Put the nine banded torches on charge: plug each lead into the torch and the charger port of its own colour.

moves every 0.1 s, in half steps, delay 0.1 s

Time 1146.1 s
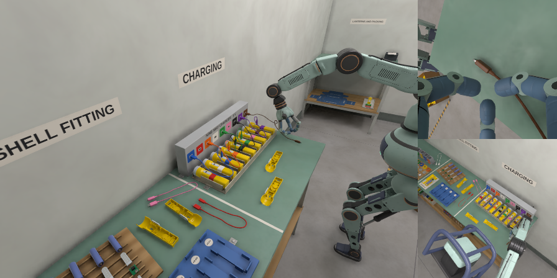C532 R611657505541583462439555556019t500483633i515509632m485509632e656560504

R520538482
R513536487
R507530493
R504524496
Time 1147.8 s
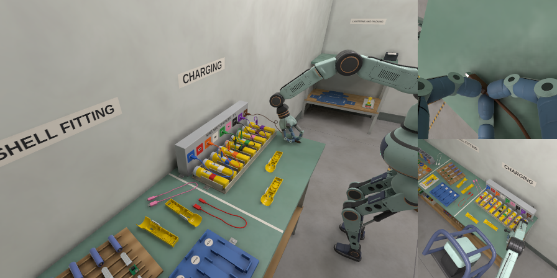C532 R614666502541584463437555555008t500484632i509504632m491504633e655562503

Rt500504499i495498497m506499497
hold
hold
Rm506498497
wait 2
R502502498
R502496498
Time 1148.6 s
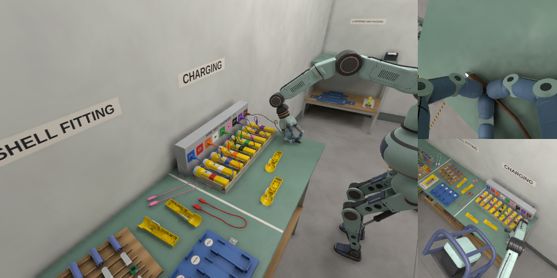C532 R614666502541583463437555555006t500485631i508503633m491503633e655562503

R500488500
R500478500t500502500i493498496m507498496
R500472500t500503499i492497495m508497495
R500472500i491497494
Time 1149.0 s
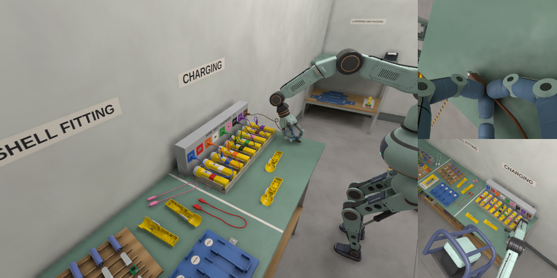C532 R614663502541583463438555555004t500488631i508503633m492503633e656559503

R500474500t500504498i491496493m509496493
R500478500i490496493m510496493
R500488500t500504498i489495492m511495492
Ri488495491m512495491
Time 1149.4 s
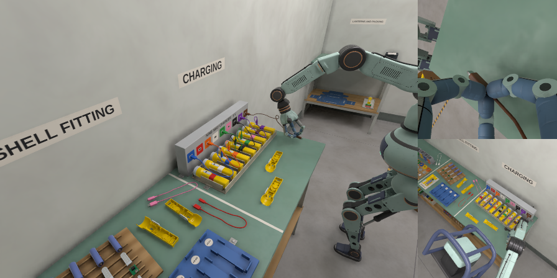C532 R614658502541583463437555555003t500490630i508503633m492503633e657556503

hold
hold
R502500502 B500501500
R506500505 B501502500
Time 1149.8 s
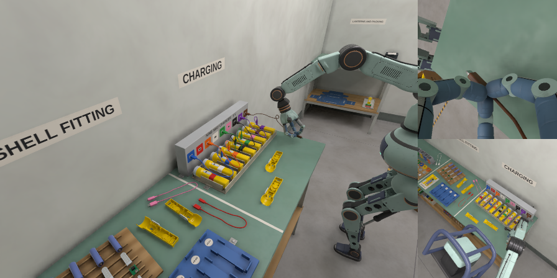C532 R614657502541583463438555555001t500491629i508502633m492502633e657556503

R508500505 B502504500
R511500507 B502507500
R515500509 B503509500
R517500512 B504510501
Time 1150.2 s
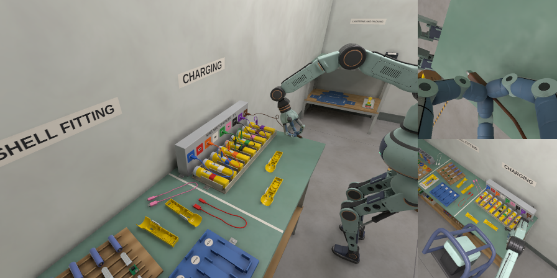C532 R614657502541583463438555555001t500491629i508502633m492502633e656555502

R521502514 B504512501
R523500516 B504513500
R525500516 B505514500
R527500517 B505514501
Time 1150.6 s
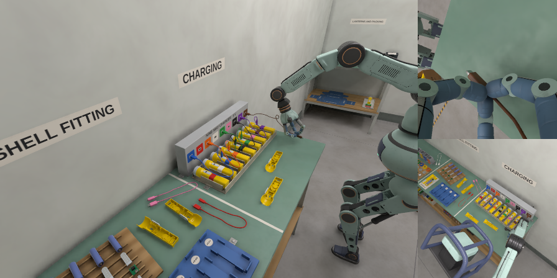C532 R614657502541583463437555555001t500491629i508502633m492502633e653552501

R524500518 B505514501
R525500516 B505514500
R525500516 B505513500
R523500514 B505512501
